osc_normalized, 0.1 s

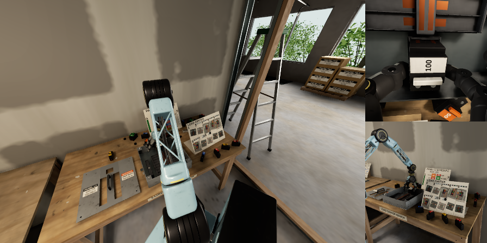R 601 -428 88, 5 9 -99, 50 86 11, 49, tips 0 -37 176, 30 95 176, 0 35 178, -30 95 176. Base. Camera -12 128 894, 44 -70 -56, -84 -53 0

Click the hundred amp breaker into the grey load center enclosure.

[-0.002, -0.014, 0.074, 0.000, 0.000, 0.000, 0.12, 0.000, -0.030, 0.000, 0.000, 0.056, -0.037, 0.000, 0.025, -0.001, 0.000, 0.056, -0.037, 0.000, 0.000, 0.000]
